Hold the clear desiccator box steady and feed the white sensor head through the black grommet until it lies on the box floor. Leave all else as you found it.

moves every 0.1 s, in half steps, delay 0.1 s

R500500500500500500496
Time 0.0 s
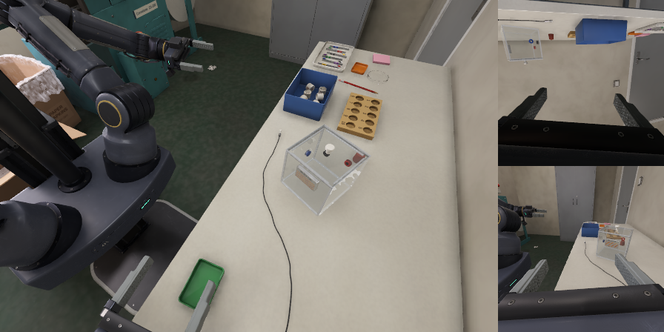C552 R472596275534510593594489467110e398537239 L464596444598507481520487597110e359547414

R506504509497498500500 L507498493498498503500
R513510524492496501486 L519498479494492508494
R525518542485496504500 L537496465492486514500
R534524556481494506479 L552496451488482521490
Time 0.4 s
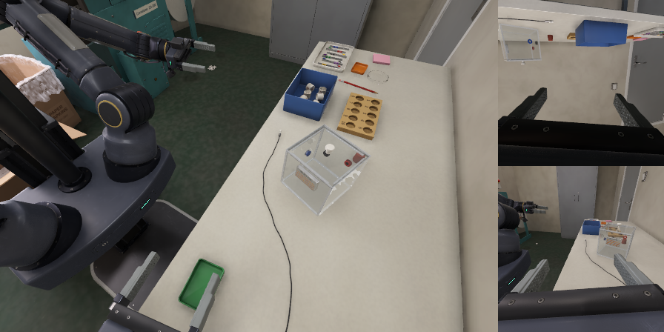C552 R475598278532515593594489469100e400537240 L468596441598511484517491598105e360544413

R542530566477490508500 L557498443484480523500
R548534578473490508489 L561498438483478525495
R549536581471490509500 L560496439484478526500
R548536578471490509489 L558496438486478524496
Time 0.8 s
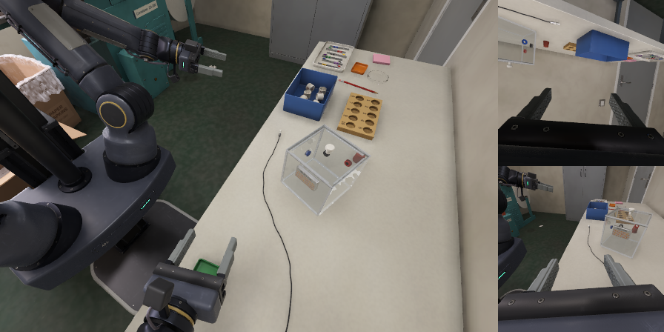C552 R483604291525531592597489477075e408537248 L479596430597526496504503600095e366534405

R544532570474492506500 L552496444485480521500e526482498
R536526560477492506500 L543496449487484518500e556452473
R534524556479494505489 L541496453490486518496e577434446
R534524553481494506500 L541496455489484516500e576442441
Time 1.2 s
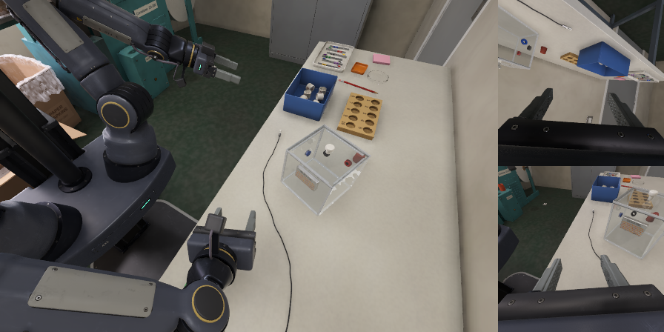C552 R494612309515551584599492487057e419538260 L492595416589544507486513598087e375526401

R534524556479492505500 L542494454487484518500e572454443
R536526560478492507489 L544496451487484518496e566464444
R538526561478492507500 L545496446487484518500e564472450
R540528562477492506491 L547496443486484520495e560480467
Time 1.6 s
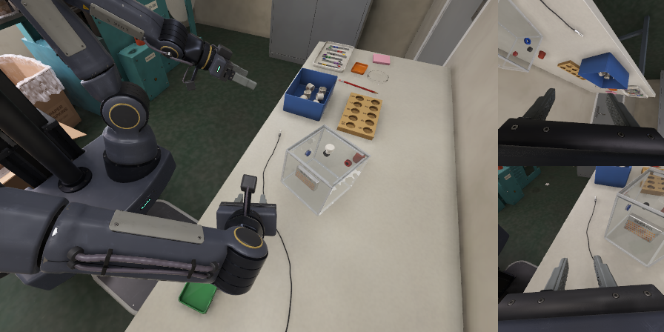C552 R503618321507565576600496494042e428542273 L502595406580558514470518594083e391515388

R535534561478494504500 L550494440485482521500e563484483
R528546561482494505496 L554494433484480523496e570488501
R520554548488496504500 L554494430484480523500e578492521
R508560537 L555494429483480525496e591496542
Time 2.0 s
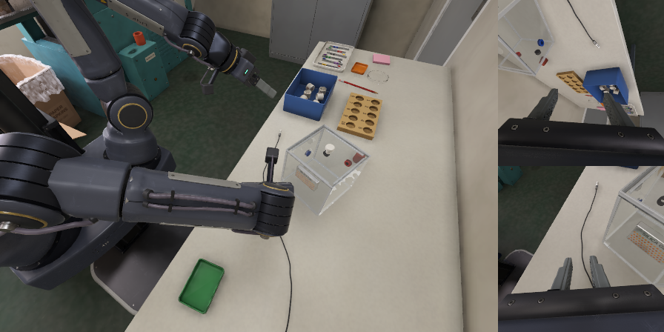C552 R511627335500576565600500500028e437551288 L514594393566573518453522585074e405511383

R500550524 L552494434486482524500
R497540518 L550494435487482522500
R498526510 L547492440485480521495e632552615
R497514505500500500497 L552490436484478523500e651574599
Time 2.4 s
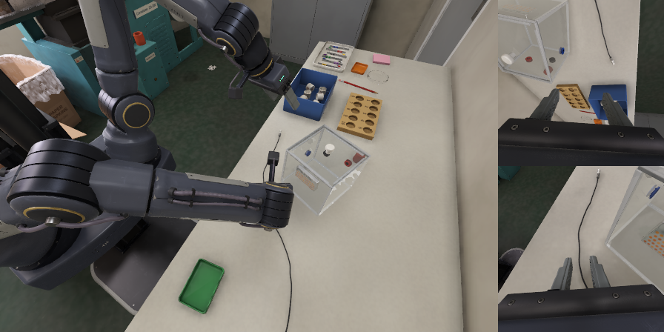C552 R512637340500576564600500500028e441558292 L524594380551584518439521576070e428513397

R497502500500500500497 L553492432486480524496e652580551
R498496499500500500497 L552494429486480524500
L551496431484478526496
L551496431484478526500
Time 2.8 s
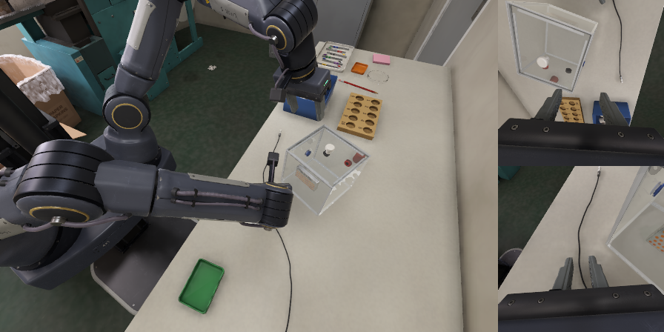C552 R511639341500577564600500500025e442559293 L538592364529595513422516560057e460529410

L546504437486480524494
L537516448487480522500
L528526461485480521495
L518528471487484518500
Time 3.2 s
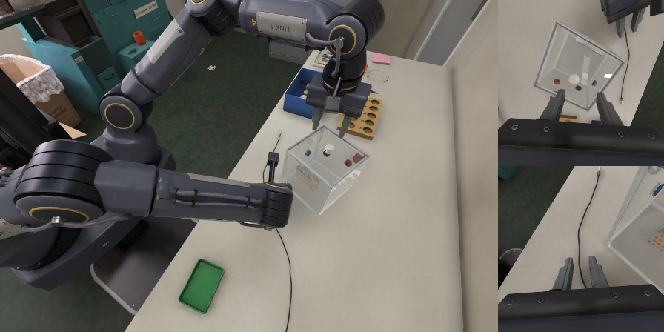C552 R512639341500577564600500500025e441559293 L548594351508600505411505545046e481543398

L511524481491488513500
L504510491
R497498498
hold
